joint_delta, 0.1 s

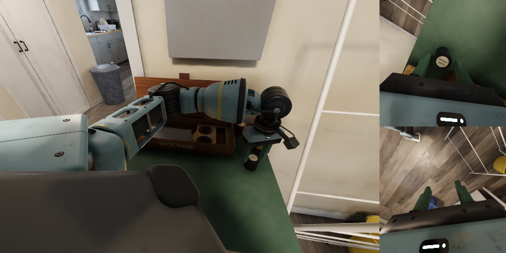R joints 123 63 -72 127 -79 104 -47, 403 -279 150, 0 0 -100, 93 37 1, 58. L joints 113 49 -77 96 -95 97 -60, 546 282 56, -1 0 -100, -96 29 1, 58. Torso joints 334. Base. Head 61 36. Camera 180 77 449, 38 71 -59, 88 -48 0

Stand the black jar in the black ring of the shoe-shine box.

L486500495501489485500500 B500500500 E499500
